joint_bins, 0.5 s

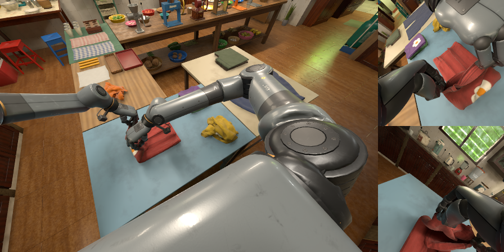R joints 62 50 -82 114 93 -29 -31, 442 62 142, -1 22 -98, -6 97 22, 0, tips 15 43 121, 24 57 124, 6 57 125, -13 51 121. L joints 97 39 -130 71 -22 39 101, 582 70 140, -2 26 -97, -4 96 26, 0, tips 17 -50 119, 24 -56 124, 6 -56 124, -13 -51 121. Torso joints 706. Base. Camera 113 -32 688, 49 -25 -83, -46 -89 0

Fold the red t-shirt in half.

131 108 131 115 135 120 117 0 128 128 128 128 128 128 128 128 128 128 128 128 130 149 123 145 124 120 131 0 128 128 128 128 128 128 128 128 128 128 128 128 128 128 128 112
